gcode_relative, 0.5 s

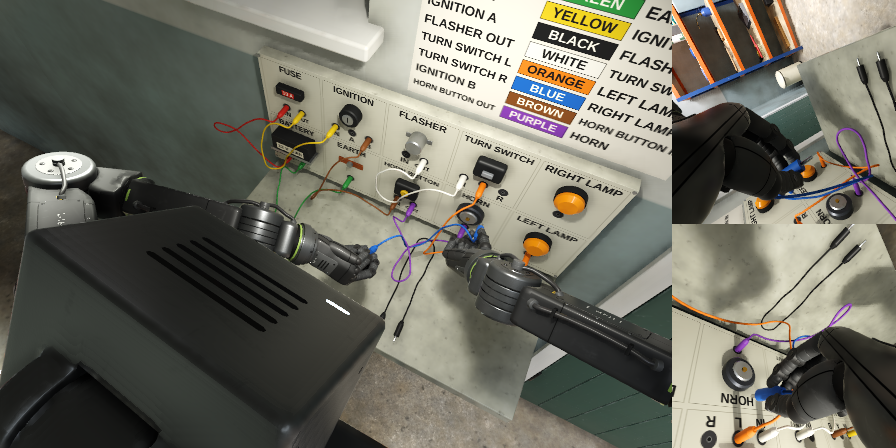R 542 -103 211, 97 14 -19, -24 48 -85, 3, tips 12 29 105, 21 46 105, 6 45 105, -9 36 47, -18 35 43. L 419 51 206, 82 -34 -45, 45 88 16, 7, tips 12 -29 105, 20 -48 105, 5 -49 105, -8 -35 47, -19 -36 43. Base. Camera 81 -81 868, 47 27 -84, 48 -88 -1

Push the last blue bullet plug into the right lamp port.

T1 G91 G1 X45.3 Y-7.7 Z6.1 A-6.6 B-9.3 C3.9 S0.0
T2 G91 G1 X8.0 Y-17.6 Z31.0 A-0.8 B-8.8 C-3.3 S0.0
